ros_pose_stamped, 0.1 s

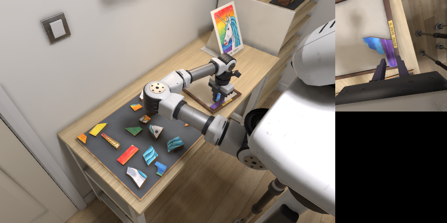R 536 -287 52, -1 -1 -100, -99 14 0, 29. Base. Camera 188 458 842, 45 -49 -74, -74 -67 0
pose: {position: {x: 0.5362, y: -0.2873, z: 0.0522}, orientation: {x: 0.655, y: -0.755, z: 0.002, w: 0.005}}
gripper: {position: 0.0289}
base: {forward: 0.0000, left: 0.0000, turn_left: 0.000}

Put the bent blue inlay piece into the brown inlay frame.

pose: {position: {x: 0.5397, y: -0.2680, z: 0.0665}, orientation: {x: 0.662, y: -0.750, z: 0.000, w: 0.005}}
gripper: {position: 0.0339}
base: {forward: -0.0001, left: -0.0001, turn_left: 0.000}
